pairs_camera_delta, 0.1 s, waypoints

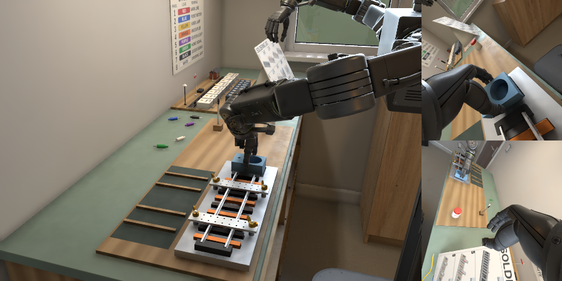R 254 -375 1359, 0 91 41, -79 25 -56, 21, tips 12 22 104, 18 56 105, 3 56 105, -11 57 102, -23 58 91. L 105 51 1001, 0 91 41, -30 39 -87, 53, tips 12 -6 105, 20 -72 106, 5 -72 106, -8 -36 47, -18 -35 43. Base. Camera 514, 0 -91 -41

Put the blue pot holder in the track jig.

R: position x=+0 y=+0 z=+0 rotation rx=-0.2 ry=+0.0 rz=+0.1 grip=+1 thumb thumb_x=+0 thumb_y=-1 thumb_z=+0 index index_x=+0 index_y=-1 index_z=+0 middle middle_x=+0 middle_y=+0 middle_z=+0 ring ring_x=+0 ring_y=+0 ring_z=+0 little little_x=+0 little_y=-1 little_z=+1 | L: position x=+0 y=+3 z=+1 rotation rx=+0.0 ry=-0.1 rz=+0.2 grip=-15 thumb thumb_x=+1 thumb_y=-16 thumb_z=-1 index index_x=+0 index_y=+8 index_z=+0 middle middle_x=+0 middle_y=+8 middle_z=-1 ring ring_x=+0 ring_y=+1 ring_z=+1 little little_x=+0 little_y=+0 little_z=+0 | base forward=+0 left=+0 turn_left=+0.0
